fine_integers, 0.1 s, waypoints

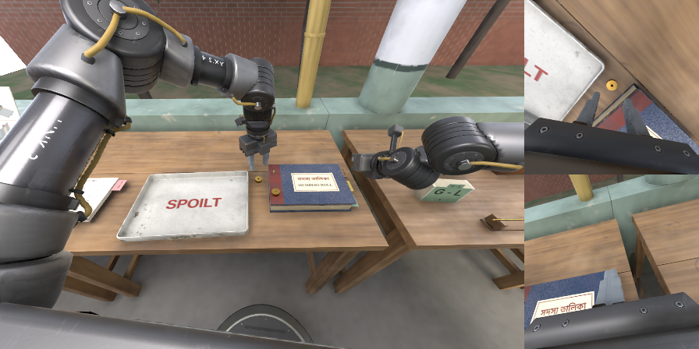R 601 -258 123, 81 10 -57, 13 -99 1, 0. L 578 65 88, 0 0 -100, 59 -80 0, 42. Base. Head 6 46. Camera 131 8 502, 69 7 -72, 10 -99 0
60091,-25788,12286,-27314,-1793,-14267,0,57795,6521,8806,29841,9817,-35,4180,0,0,0,1005,7991

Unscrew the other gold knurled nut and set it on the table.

60127,-25752,12333,-27328,-1773,-14283,0,55631,4896,9316,31147,-4079,-29,4480,0,0,-2,946,7997
